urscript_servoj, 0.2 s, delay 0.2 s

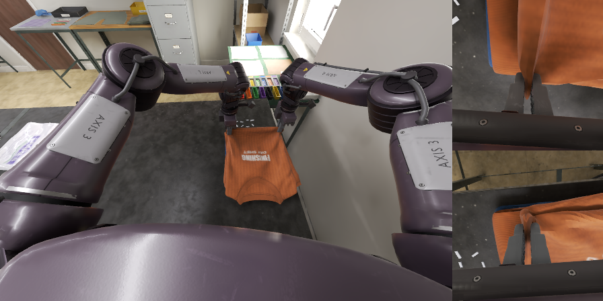R joints 99 13 -130 51 -65 30 32, 635 -197 100, -2 -1 -100, -99 -16 2, 7. L joints 100 -1 -127 55 -63 30 -111, 596 39 100, -2 0 -100, -99 -16 2, 7. Torso joints 783. Base. Head 6 56. Camera 129 6 641, 55 6 -83, 10 -99 0
servoj([1.7221, 0.2239, -2.2719, 0.8822, -1.1351, 0.5317, 0.5563]) # right
rq_move(239) # right
servoj([1.7397, -0.0194, -2.2247, 0.9652, -1.1022, 0.5203, -1.9300]) # left
rq_move(238) # left
set_torso([0.783])
set_base([0.000, 0.000, 0.0000])
set_head([0.1011, 0.9807])

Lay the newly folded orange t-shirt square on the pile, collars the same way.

servoj([1.6299, 0.1697, -2.2343, 0.7228, -1.1384, 0.5067, 0.4863]) # right
rq_move(245) # right
servoj([1.6553, -0.0509, -2.2042, 0.8338, -1.1157, 0.4720, -2.0060]) # left
rq_move(240) # left
set_torso([0.786])
set_base([0.000, 0.000, -0.0002])
